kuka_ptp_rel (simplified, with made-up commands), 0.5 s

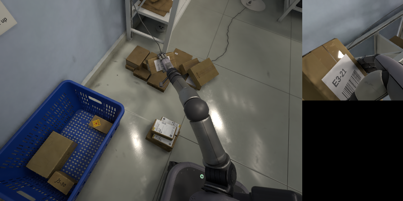R joints 131 28 -49 82 -11 37 22, 488 -669 349, 41 -56 -72, 56 -47 69, 81, tips 13 -15 101, 17 91 102, 3 88 106, -11 92 100. Torso joints 70. Base. Camera 387 -18 1104, 8 -45 -89, -93 -35 10

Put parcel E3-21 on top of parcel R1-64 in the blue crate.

PTP_REL {A1 0.77, A2 -0.55, A3 -0.12, A4 0.14, A5 0.22, A6 -0.94, A7 0.12}
GRIP(76.0)
SET_index({index_x 0.1, index_y -2.1, index_z 0.6})
SET_middle({middle_x 1.0, middle_y -1.3, middle_z 0.4})
